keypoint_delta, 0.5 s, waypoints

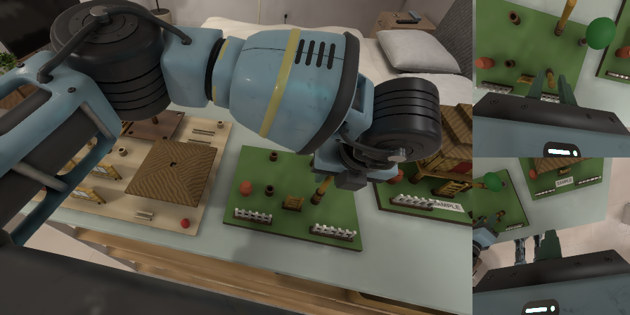R 404 186 148, 1 100 0, 98 -1 -21, 0. L 189 352 230, 5 96 27, 98 0 -20, 28. Base. Head 12 51. Camera 465, 0 78 63, 100 0 0

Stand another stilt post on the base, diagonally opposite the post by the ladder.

R500501500494499501503500500 L500465500500500500500500500 B500500500
